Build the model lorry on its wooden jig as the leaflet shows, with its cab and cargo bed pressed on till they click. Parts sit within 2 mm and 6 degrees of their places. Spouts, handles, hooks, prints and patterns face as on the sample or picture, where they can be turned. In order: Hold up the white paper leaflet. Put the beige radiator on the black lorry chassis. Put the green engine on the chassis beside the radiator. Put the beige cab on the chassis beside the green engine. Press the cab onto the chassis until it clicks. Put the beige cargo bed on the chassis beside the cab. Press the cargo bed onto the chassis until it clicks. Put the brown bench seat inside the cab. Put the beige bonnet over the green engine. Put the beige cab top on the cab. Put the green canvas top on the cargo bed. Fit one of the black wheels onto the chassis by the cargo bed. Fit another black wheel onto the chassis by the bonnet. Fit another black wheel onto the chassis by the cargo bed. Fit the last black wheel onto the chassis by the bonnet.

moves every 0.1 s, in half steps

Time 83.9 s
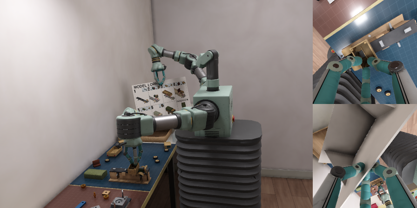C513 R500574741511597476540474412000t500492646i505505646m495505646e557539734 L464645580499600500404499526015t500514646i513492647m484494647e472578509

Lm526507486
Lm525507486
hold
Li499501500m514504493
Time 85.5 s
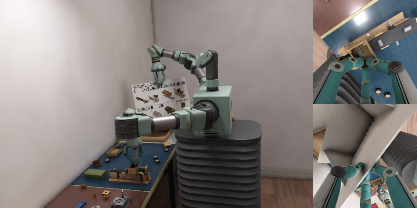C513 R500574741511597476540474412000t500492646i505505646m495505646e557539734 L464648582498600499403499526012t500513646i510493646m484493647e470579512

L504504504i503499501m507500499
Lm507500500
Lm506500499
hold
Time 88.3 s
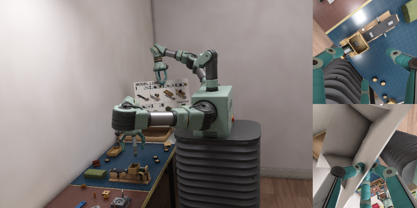C513 R505574745510597476535474410000t500492646i505505646m495505646e561539736 L463633588498600499405499530093t500555647i547473647m453473647e468570517

B503495446
B504494437
Rm526483477 B504493433
B504493433
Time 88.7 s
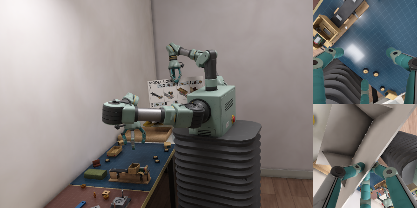C513 R533574759505597475518474405000t500492646i505505646m495505646e584539739 L461633613498600499412499548093t500555647i547473647m453473647e453570540

B504494437
B504495446
B503496459
B502497475
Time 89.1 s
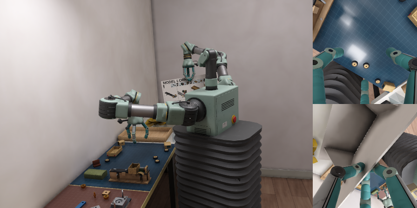C513 R556574766501597474503474403000t500492646i505505646m495505646e605539738 L463633632498600499420499560093t500555647i547473647m453473647e443570564

R499492493
hold
hold
hold
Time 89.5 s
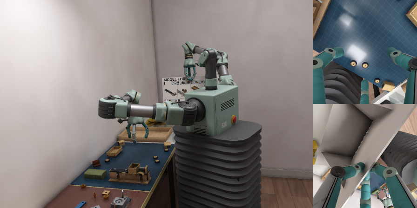C513 R556574766501597474503474403000t500492646i505505646m495505646e607539738 L463633633498600500420499561093t500555647i547473647m453473647e442570566

hold
L490504509
L475512520
R500492496 L452522537500498500500
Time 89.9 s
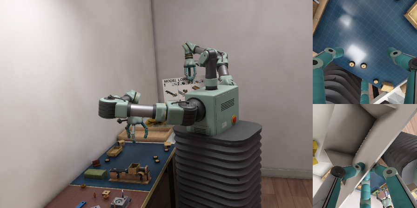C513 R556574766501597474503474403000t500492646i505505646m495505646e607539738 L462634634498600500420499561093t500555647i547473647m453473647e442571567

L432530555500494500500
L411536571501484498500
L395542584503472499500
L388550592503462499500
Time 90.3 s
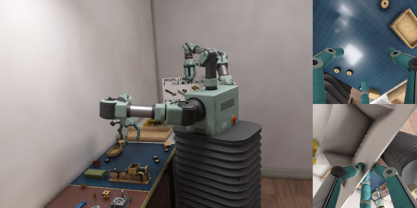C513 R556574767501597474503474403000t500492646i505505646m495505646e607539738 L447640647499600499415500553093t500555647i547473647m453473647e441574575

L388556592503456499500
L397560591502458501500
L410562585502464501500
L427560573502472501500
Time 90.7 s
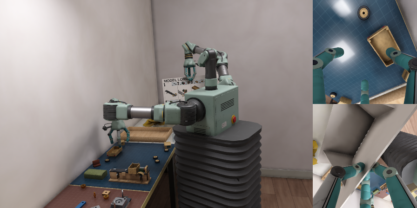C513 R556574767501597474503474403000t500492646i505505646m495505646e607539738 L431650661501600499406501533093t500555647i547473647m453473647e442581590

L443554560501480503500
L462544543
L477532527501494503500
L489520513
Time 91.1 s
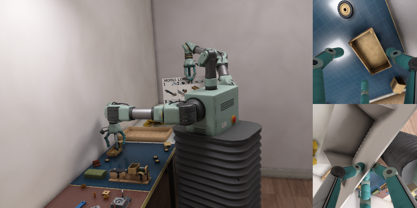C513 R556574767501597474503474403000t500492646i505505646m495505646e607539738 L425657669500600499404500527093t500555647i547473647m453473647e444586601

hold
hold
L501500498
hold
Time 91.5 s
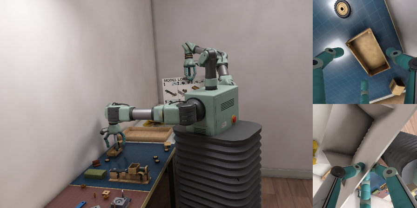C513 R556574766501597474503474403000t500492646i505505646m495505646e607539738 L424658669500600500404500526093t500555647i547473647m453473647e444587602

hold
L500508496
L500520496
L500530496
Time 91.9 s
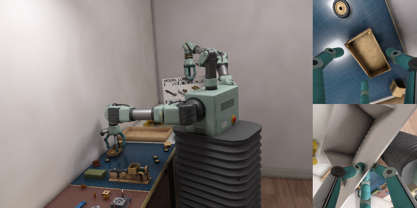C513 R556574766501597474503474403000t500492646i505505646m495505646e607539738 L424660669500600500404500526093t500555647i547473647m453473647e444588602

L500532496
L501526496
L501518496
hold
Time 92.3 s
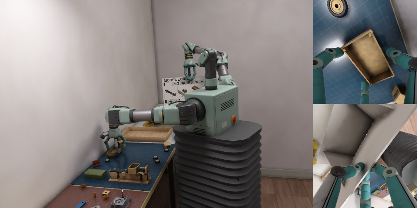C513 R556574767501597474503474403000t500492646i505505646m495505646e607539738 L424665669500600500404500526093t500555647i547473647m453473647e445591602

hold
hold
hold
Lt500491500i493504500m507504500
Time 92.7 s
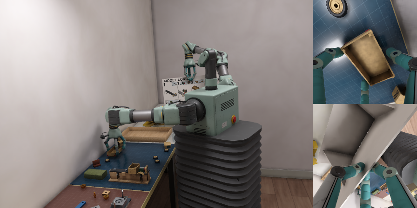C513 R556574766501597474503474403000t500492646i505505646m495505646e607539738 L424665669500600500404500526093t500555647i547473647m453473647e445591603

Lt500487500i489506500m510506500
L501498496t500493500i494503500m506503500
Li496503500m504502500
Lt500493499i491507499m510507499
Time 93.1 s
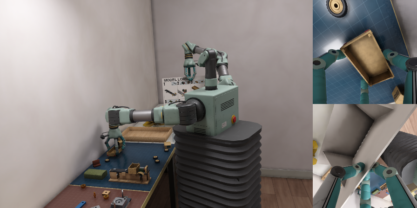C513 R556574766501597474503474403000t500492646i505505646m495505646e607539738 L424665669500600500404500526080t500548647i541475647m459475647e445591603

Lt500488498i484510497m516510497
L500490494500502500500t500487498m514509497
L502476490500508500500t500482497i483512496m514510497
L503460471500520500500t500481496i487513496m510509497
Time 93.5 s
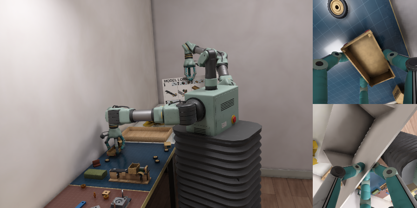C513 R556574767501597474503474403000t500492646i505505646m495505646e607539738 L424663669500600500404500529069t500548647i533477646m467478646e444591602

L509448443500536500500t500482497i491513497m508510498
L513446409500552500500t500483497i494512498m507512498
L519446379501564498500
L524448359501570498500i495513498m505513498
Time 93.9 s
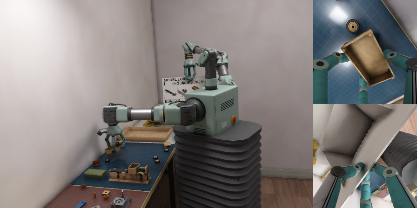C513 R556574766501597474503474403000t500492646i505505646m495505646e607539738 L426655655499600500416499554068t500548647i532478646m468477646e441585589

L528452348501572498500
L530458342500572500500i496514498m504513498
L531462341498572499500
L532468339498572499500
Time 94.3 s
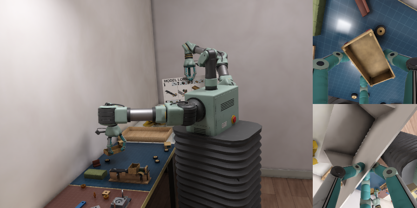C513 R556574766501597474503474403000t500492646i505505646m495505646e607539738 L430649631499600500443499582068t500549647i532479646m468478646e441579565

L532470339499572497500i496514498m503514498
L532476339499572497500
L532480339500572500500
L530486344500572500500i498514498m502513498
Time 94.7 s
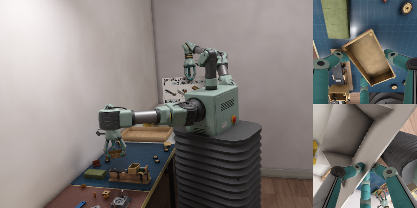C513 R556574766501597474503474403000t500492646i505505646m495505646e607539738 L435645606499600500478500598068t500549647i532479646m467479646e448577540

L529492352500572500500
L526500371498568499500
L522508393498562499500
L516518420498550499500
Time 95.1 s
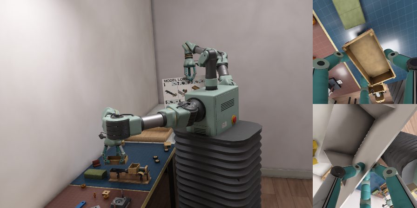C513 R556574766501597474503474403000t500492646i505505646m495505646e607539738 L438646586499600500514500599068t500550647i532480646m467480646e459581520

L510524450498536499500
L506522472
hold
L502506494500504500500
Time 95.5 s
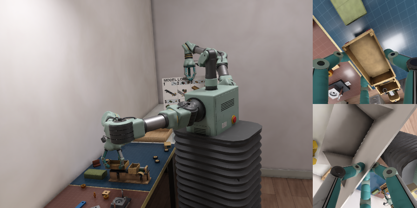C513 R556574766501597474503474403000t500492646i505505646m495505646e607539738 L439649581500600500526500597068t500550647i532480646m467480646e463584515

Li489508496m512508496
hold
hold
hold
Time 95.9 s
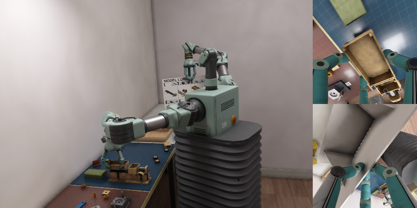C513 R556574766501597474503474403000t500492646i505505646m495505646e607539738 L439649581500600500527500596067t500548646i531478645m469478646e463584515

Li490511497m509511497
hold
hold
L502496501
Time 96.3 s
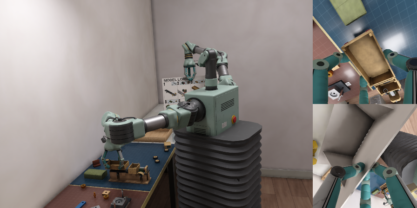C513 R556574766501597474503474403000t500492646i505505646m495505646e607539738 L439649581500600500527500596067t500548646i531478645m469478646e463584515

hold
hold
hold
hold
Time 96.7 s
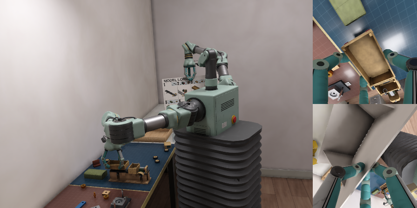C513 R556574766501597474503474403000t500492646i505505646m495505646e607539738 L439649582500600500527500596067t500548646i531478645m469478646e463584515

L511498494502500501500
L521500491503500503500
L523500491i491512497m509512497
L517500494503500503500
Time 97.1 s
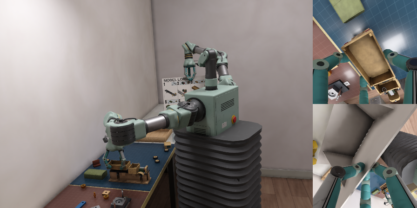C513 R556574766501597474503474403000t500492646i505505646m495505646e607539738 L441649581498600501527500596067t500548647i531478645m468478646e465585514

L510504495
L506508496
L503514497
L501514498
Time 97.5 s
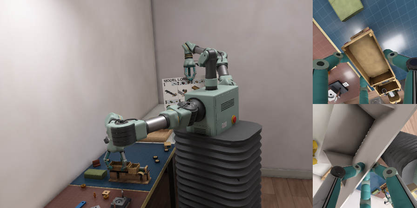C513 R556574766501597474503474403000t500492646i505505646m495505646e607539738 L442651581498600502527499596067t500548647i531478645m468478646e465585513

L501510498
hold
hold
hold
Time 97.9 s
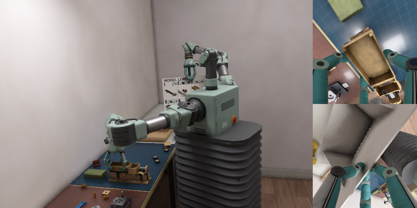C513 R556574766501597474503474403000t500492646i505505646m495505646e607539738 L442652581498600502527499596067t500548646i531478645m468478646e465585513

Lt500486498i493508498m507508498
Lt500495500i498503500m502503500
Lt500501500i501500500m499500500
Lt500502500i502499500m498499500
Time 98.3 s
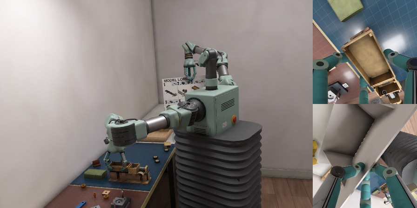C513 R556574766501597474503474403000t500492646i505505646m495505646e607539738 L442652581498600502527499596070t500550647i532477646m468477646e465585513

Lt500503500i503499500m497499500
Lt500504500i504499500m496498500
Lt500511500i515494501m485494501
Lt500507500i514495501m486495501
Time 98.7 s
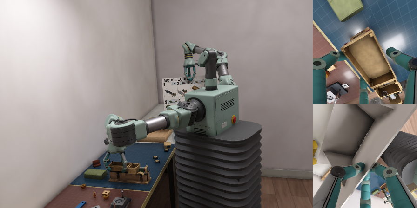C513 R556574766501597474503474403000t500492646i505505646m495505646e607539738 L442652581498600502527499596088t500558647i541474646m459473647e465585513

Lt500502500
Lt500497500
Li502500500m498500500
hold
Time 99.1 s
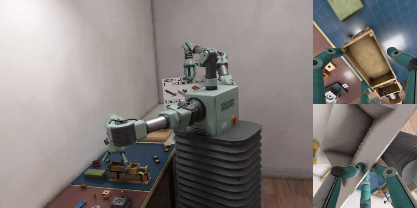C513 R556574766501597474503474403000t500492646i505505646m495505646e607539738 L442652581498600502527499596096t500557647i548472647m452472647e465585513

hold
L501484498
L503468499
L503460499
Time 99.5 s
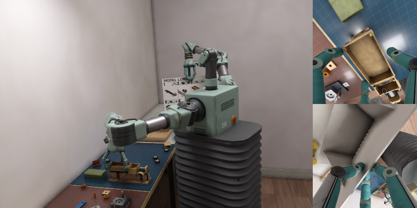C513 R556574766501597474503474403000t500492646i505505646m495505646e607539738 L442650581498600502527499596096t500557647i548472647m452472647e465585513

L503462497
L501472496
hold
hold
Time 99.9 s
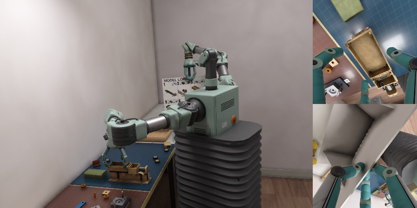C513 R556574766501597474503474403000t500492646i505505646m495505646e607539738 L442646581498600502527499596096t500557647i548472647m452472647e466585513

hold
L503498499
hold
Lt500496500i496502500m503502500
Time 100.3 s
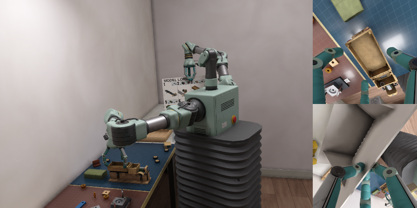C513 R556574766501597474503474403000t500492646i505505646m495505646e607539738 L442646581498600502527499596096t500556647i548472647m452472647e466585513

L501498498500502500500t500495500i496503500m504502500
Li496503500m504502500
L500498500500506500500t500497500i496503500m504502500
L500498500500508500500t500496500i496502500m504503500
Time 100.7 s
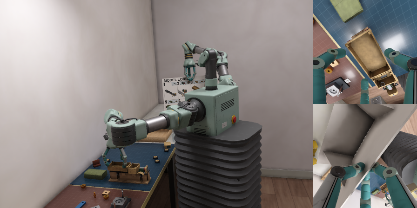C513 R556574766501597474503474403000t500492646i505505646m495505646e607539738 L442646581498600502528499596085t500551647i543475647m456474647e466585513

L499498502500510500500t500496500i496502500m504503500
L499498502500512500500t500495500i496502500m504503500
L499498502500514500500t500495500i496502500m504502500
L499500502500516500500t500495500i496502500m504502500
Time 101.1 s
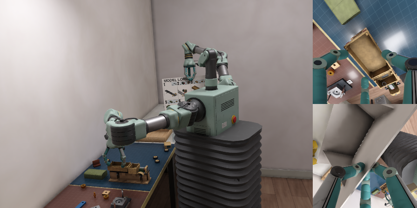C513 R556574766501597474503474403000t500492646i505505646m495505646e607539738 L442646581498600501535499594074t500545647i539478647m461477647e465584513

L499500502500518500500t500495500i496502500m505502500
L499500502500518500500t500495500i496503500m505503500
L499498504500518500500t500495500i496503500m505503500
L499498504500518500500t500495500i496503500m505503500
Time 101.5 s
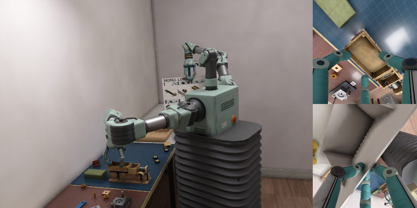C513 R556574766501597474503474403000t500492646i505505646m495505646e607539738 L441646582499600501544499590062t500539647i534481647m466480647e464584514

L499498504498518499500t500495500i495502500m505503500
L499498504498518499500t500495500i495502500m505503500
L499498504498518499500t500495500i495502500m505503500
L499498502500520500500t500495500i496503500m505503500
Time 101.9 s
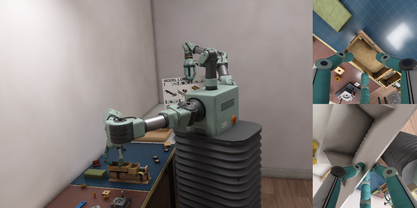C513 R556574766501597474503474403000t500492646i505505646m495505646e607539738 L441646583499600501552500585049t500533647i529483647m472484647e463584515

L499498502500520500500t500495500i496503500m505503500
L499498502500518500500t500495500i496503500m505503500
L499498504500516500500t500495500i495502500m505503500
L499500504500516500500t500495500i495502500m505503500
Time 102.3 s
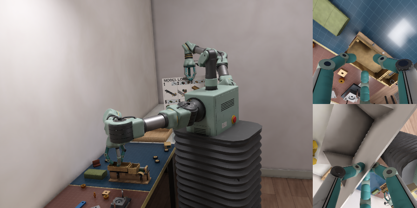C513 R556574766501597474503474403000t500492646i505505646m495505646e607539738 L441646584499600501561500579037t500527647i524486647m478487647e463583516

L499500502500514500500t500495500i495503500m505503500
L499500502500514500500t500495500i496503500m505503500e494492510
L500498500500512500500t500495500i496503500m505503500
L500498500500512500500t500495500i495503500m505503500
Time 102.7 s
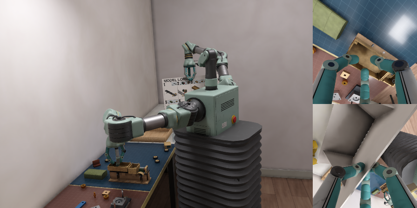C513 R556574766501597474503474403000t500492646i505505646m495505646e607539738 L440647584499600500566500575026t500521647i520489647m483490647e462583517

L500498500500510500500t500495500i495503500m505503500
L500498500500508500500t500495500i495503500m505503500
L500498500500508500500t500495500i495503500m505503500
Lt500495500i495503500m505503500
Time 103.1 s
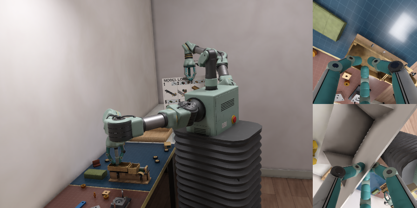C513 R556574766501597474503474403000t500492646i505505646m495505646e607539738 L440647585500600500570500571011t500514647i513493647m489494647e462582517

L502498501500504500500t500495500i495503500m506503499
Lt500495500i495503500m506503499
L503506499t500495500i495503500m505503500
L501516498t500495500i495503500m503502500
